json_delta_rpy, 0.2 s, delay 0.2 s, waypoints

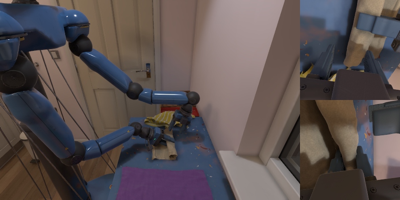R 545 62 848, 86 7 -50, 50 5 86, 26. L 576 123 890, -37 -3 -93, -93 -8 37, 60. Base. Camera 494 -612 1504, -7 87 -48, 100 6 -5

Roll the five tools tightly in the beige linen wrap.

{"right": {"position": {"x": 0.8, "y": 0.1, "z": -1.5}, "rotation": {"roll": -0.1, "pitch": 0.3, "yaw": 0.0}, "grip": 0.25}, "left": {"position": {"x": -4.2, "y": -23.2, "z": 0.7}, "rotation": {"roll": -0.8, "pitch": 8.0, "yaw": -0.1}}, "base": {"forward": 0.0, "left": -0.1, "turn_left": 0.0}}
